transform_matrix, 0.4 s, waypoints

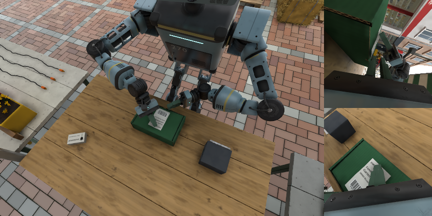R 523 -6 96, 36 54 -76, 82 -57 -1, 0. L 402 23 106, 74 -67 -10, 13 -1 99, 12. Base. Camera 768 209 828, -41 -26 -87, -44 89 -6
right matrix: 0.436 0.823 0.364 0.523 0.625 -0.568 0.536 -0.006 0.648 -0.006 -0.762 0.096; gripper: 0.000
left matrix: 0.666 0.126 0.735 0.402 0.742 -0.008 -0.671 0.023 -0.079 0.992 -0.099 0.106; gripper: 0.012
base: 0.000 0.000 0.000

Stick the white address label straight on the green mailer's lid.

right matrix: 0.442 0.822 0.361 0.497 0.628 -0.570 0.529 -0.007 0.640 -0.007 -0.768 0.102
left matrix: 0.822 0.121 0.556 0.391 0.563 -0.037 -0.825 0.083 -0.079 0.992 -0.098 0.129
